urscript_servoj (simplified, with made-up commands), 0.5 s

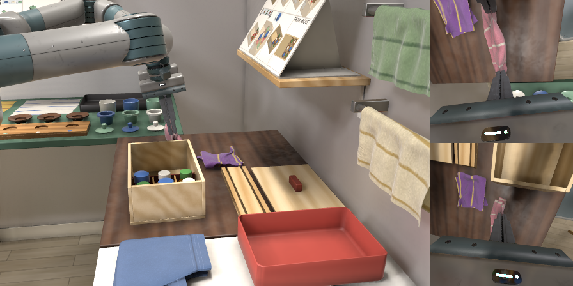R joints 98 -3 -101 86 -91 78 0, 589 146 99, 17 0 -99, -99 1 -17, 2. L joints 109 53 -117 115 87 -69 -29, 590 306 99, 17 0 -99, -99 1 -17, 2. Torso joints 630. Base. Camera 476 -1122 532, 18 92 -35, 98 -19 0
right: servoj([1.7081, -0.0521, -1.7708, 1.5018, -1.5951, 1.3688, -0.0051])
right: rq_move(252)
left: servoj([1.9050, 0.9226, -2.0500, 1.9986, 1.5100, -1.2114, -0.5123])
left: rq_move(252)
set_torso([0.630])
set_base([0.000, 0.000, 0.0000])

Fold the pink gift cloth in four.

right: servoj([1.7232, -0.0626, -1.8362, 1.6779, -1.7344, 1.3298, 0.2126])
right: rq_move(255)
left: servoj([1.8994, 0.9919, -2.1019, 2.1822, 1.2915, -1.1597, -0.3405])
left: rq_move(255)
set_base([0.000, 0.000, -0.0002])
